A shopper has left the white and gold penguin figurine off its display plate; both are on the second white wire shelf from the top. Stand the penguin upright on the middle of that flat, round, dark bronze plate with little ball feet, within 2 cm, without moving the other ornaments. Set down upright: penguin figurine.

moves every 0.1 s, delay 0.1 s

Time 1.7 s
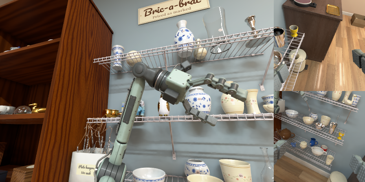C483 R586495205499524597600496502116e580560116 L553490325581554477497465406116e478535365

hold
L499499502500499500500
L497497506501496501500
L494494513502492502500
L491492519503488503500
L488489525503485503500e487482496
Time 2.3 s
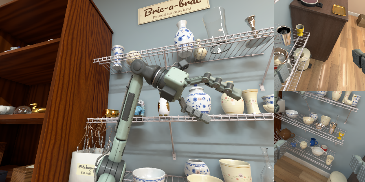C483 R586495205499524597600496502116e580560116 L551489329582556486506467406116e478533364

L487487528504483503500e480477494
L485487530504482504500e482477493
L486487530504482504500e485479493
L486487530505482503500e486480492
L485487529505482503500e487480491
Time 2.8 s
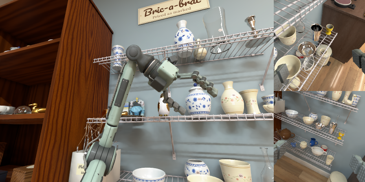C483 R586495205499524597600496502116e580560116 L544482345577561516538475411116e470522361

L485487529504482504500e489480491
L486486529504482504500e491479490
L486487529505482504500e490480489
L486487529505482504500e488481488
L486486529505482503500e488480487
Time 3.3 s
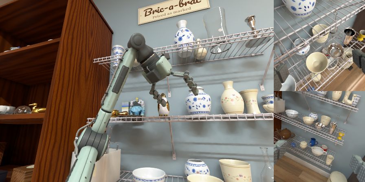C483 R586495205499524597600496502116e580560116 L536474362562564545567486427116e464511356

L486487528505482503500e489481487
L486487528505483504500e492481486
L486487528505483504500e495482487
L487488525505484503500e498484489
L490490520504487503500e501487491
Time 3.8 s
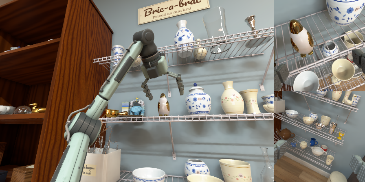C483 R586495205499524597600496502116e580560116 L527467379537563569589497455116e459499348

L493493515503491502500e502491494
L496495509502494501500
L498497505
L500499502501499500500
hold
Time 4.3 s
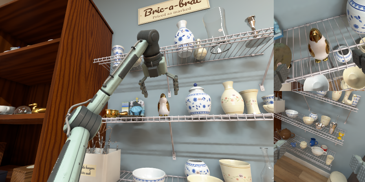C483 R586495205499524597600496502116e580560116 L525464384528562573593500464116e459496346

hold
hold
L501503503
L503506508500500500490
L506511516
L508516522500500500480
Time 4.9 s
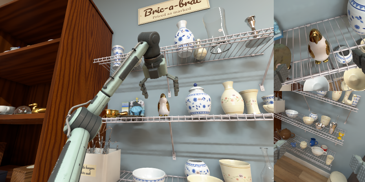C483 R586495205499524597600496502116e580560116 L526465385528561574594500465116e460497347

L509517524
L508516523500500500471
L507513519
L505511515500500500460
L503507510500500500460
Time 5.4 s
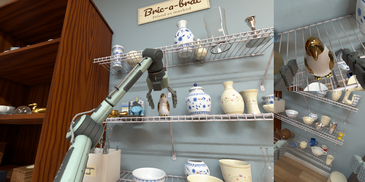C483 R586495205499524597600496502116e580560116 L530474397528562574594500465086e460503351

L502504505500500500460
L501501502500500500460
L500500501500500500460
L500500500500500500490
L500500500500500500490
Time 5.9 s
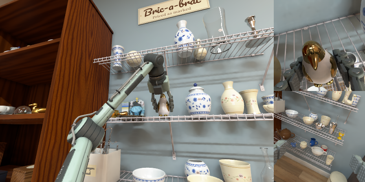C483 R586495205499524597600496502116e580560116 L531476400528562574594500465055e461504352

L500500500500500500490
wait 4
L500494500e499494496
L497487501
L486479504501498500500
L474477510501496499500
L463485515500495499500
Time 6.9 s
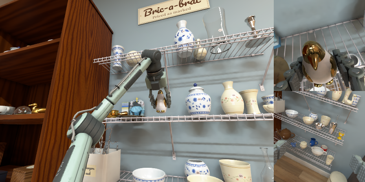C483 R586495205499524597600496502116e580560116 L527470402526562574594500467055e461501350

L456494518500494500500
L453498520501494500500
L454499519500494500500
L457501517500494501500e493512505
L462503516500494501500e496514506
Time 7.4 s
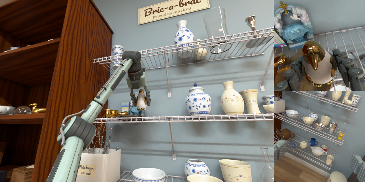C483 R586495205499524597600496502116e580560116 L503467412519562576597499476055e454503350

L473510512500495500500e494516507
L483515507e493519509
L492515503
L497510501
L500504499
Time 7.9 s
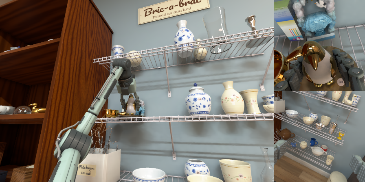C483 R586495205499524597600496502116e580560116 L492474417515562577598500481055e451513354

hold
hold
hold
L501500500
L502502499
L502503499
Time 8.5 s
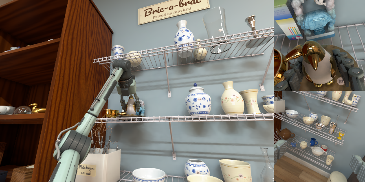C483 R586495205499524597600496502116e580560116 L492474417515562577598500481055e451513354

L501503499
L500502500
L500503500
L500504500
L500500500
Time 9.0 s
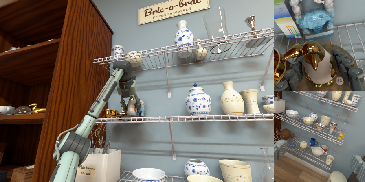C483 R586495205499524597600496502116e580560116 L493475416515561578598500481055e450515355

hold
L500500501
hold
hold
hold
L500500500500500500525
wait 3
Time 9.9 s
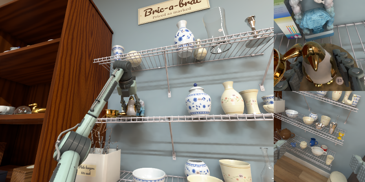C483 R586495205499524597600496502116e580560116 L493475416515562577598500481055e451514355

hold
hold
hold
hold
L500499499501500500500
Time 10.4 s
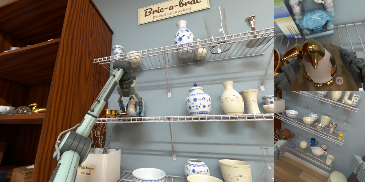C483 R586495205499524597600496502116e580560116 L493475416515562577598500481080e451514355

L499496496503500500500
L498492490506500499536
L496485481510500498500e498508503
L495479473513500498500
L495477467516500497500
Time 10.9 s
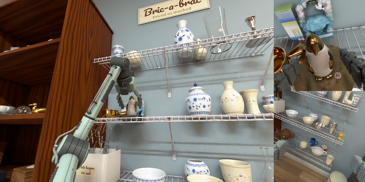C483 R586495205499524597600496502116e580560116 L491470410516552584598500481080e449517355

L493478465517500497500
L493481465516500497500
L494484468513500497500e490502497
L497489477508500498500e490497495
L498494487e493494495
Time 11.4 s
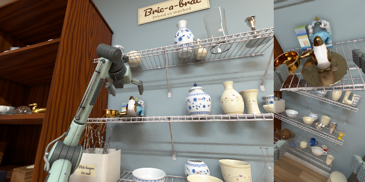C483 R586495205499524597600496502116e580560116 L488459392518524595598500481116e445520355

Le497496497
L500499499
hold
hold
hold
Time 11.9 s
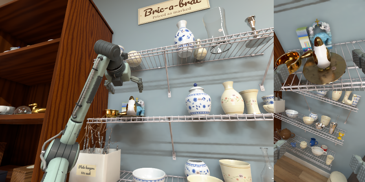C483 R586495205499524597600496502116e580560116 L488458390518524595598499481116e443519354

hold
hold
hold
hold
hold
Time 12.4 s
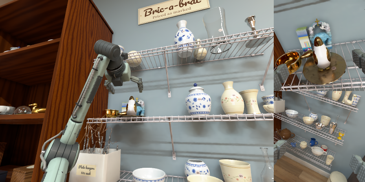C483 R586495205499524597600496502116e580560116 L488458390518524595598499481116e443519354

hold
hold
hold
hold
hold
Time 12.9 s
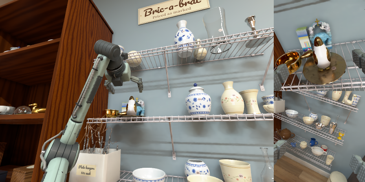C483 R586495205499524597600496502116e580560116 L488458390518524595598499481116e443519354

done
